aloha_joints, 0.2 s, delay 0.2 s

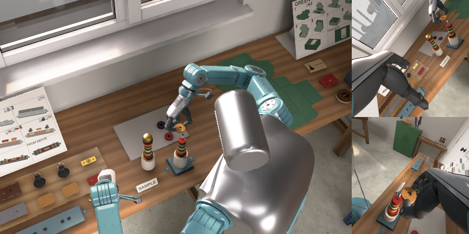R joints 56 50 -40 124 94 -78 6, 372 -125 232, -32 17 -93, 47 89 0, 19, tips 17 23 107, 17 70 108, 6 44 66. L joints 9 107 20 129 117 -57 -1, 383 271 355, 0 0 -100, -71 70 0, 96, tips 15 12 123, 21 -106 124, 4 -106 125. Torso joints 281. Base. Camera -52 675 1558, 29 -51 -81, -84 -54 4
[0.151, 1.867, 0.355, 2.258, 2.037, -1.001, -0.026, 1.00, 0.015, 0.012, 0.123, 0.021, -0.106, 0.124, 0.004, -0.106, 0.125, 0.973, 0.869, -0.697, 2.158, 1.645, -1.366, 0.103, 0.20, 0.017, 0.023, 0.107, 0.017, 0.070, 0.108, 0.006, 0.044, 0.066, 0.281, 0.000, 0.000, 0.000]

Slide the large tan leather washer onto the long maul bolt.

[0.152, 1.867, 0.357, 2.257, 2.039, -1.003, -0.026, 1.00, 0.015, 0.012, 0.123, 0.021, -0.106, 0.124, 0.004, -0.106, 0.125, 0.953, 0.887, -0.736, 2.242, 1.603, -1.315, 0.163, 0.17, 0.017, 0.024, 0.106, 0.017, 0.066, 0.107, 0.007, 0.045, 0.066, 0.280, 0.000, 0.000, 0.000]
